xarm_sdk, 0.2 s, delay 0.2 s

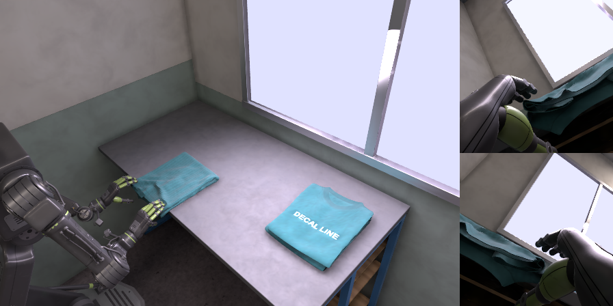R 421 -107 1, 91 14 -40, 40 0 92, 92, tips 15 -6 125, 21 101 126, 4 100 126, -13 101 122, -27 98 106. L 424 96 -3, 90 -14 -41, -42 2 -91, 92, tips 15 7 124, 21 -101 125, 4 -101 126, -13 -101 122, -28 -100 105. Base. Camera 13 -1119 1061, 51 62 -60, 73 -68 -7
right.set_servo_cartesian([421.2, -107.0, 1.5, 113.6, -3.4, 97.1])
right.set_gripper_position(813)
right.move_thumb(14.8, -6.4, 124.7)
right.move_index(21.2, 100.6, 125.9)
right.move_middle(3.8, 100.1, 125.5)
right.move_ring(-12.9, 100.6, 121.9)
right.move_little(-27.1, 98.1, 105.5)
left.set_servo_cartesian([424.5, 96.2, -3.4, -114.5, -2.4, -97.6])
left.set_gripper_position(817)
left.move_thumb(14.6, 6.6, 124.2)
left.move_index(21.3, -100.6, 125.1)
left.move_middle(3.8, -100.8, 125.6)
left.move_ring(-13.0, -100.7, 121.8)
left.move_little(-27.7, -99.9, 104.7)
base.move(0.0, 0.0, 0.0)

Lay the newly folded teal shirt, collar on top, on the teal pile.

right.set_servo_cartesian([445.2, -107.1, 1.4, 113.6, -3.4, 97.2])
right.move_thumb(14.8, -6.5, 124.9)
right.move_middle(4.5, 100.4, 125.5)
right.move_ring(-12.9, 100.8, 121.8)
right.move_little(-27.5, 100.4, 104.3)
left.set_servo_cartesian([449.0, 96.4, -3.3, -114.5, -2.4, -97.6])
left.set_gripper_position(815)
left.move_thumb(14.8, 6.5, 123.9)
left.move_index(21.2, -100.7, 125.1)
left.move_middle(3.8, -100.7, 125.6)
left.move_ring(-13.0, -100.9, 121.7)
left.move_little(-27.7, -100.0, 104.7)
